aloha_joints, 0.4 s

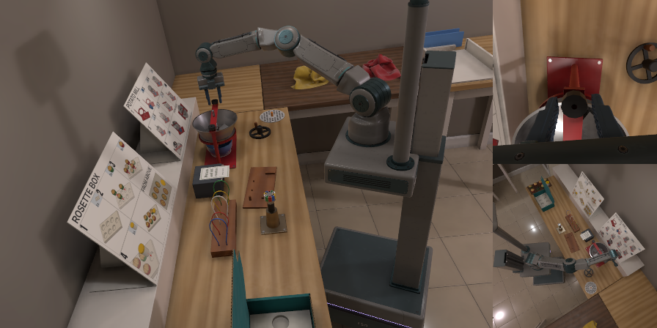R joints 22 62 49 52 -43 80 -108, 738 -39 205, 0 0 -100, -84 -55 0, 39. Torso joints 595. Base. Camera -164 1330 995, 41 -71 -58, -90 -42 -13
[0.384, 1.089, 0.859, 0.901, -0.752, 1.404, -1.885, 0.35, 0.595, 0.000, 0.000, 0.000]

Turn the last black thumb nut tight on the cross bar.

[0.392, 1.098, 0.886, 0.902, -0.777, 1.410, -2.121, 0.00, 0.595, 0.000, 0.000, 0.000]
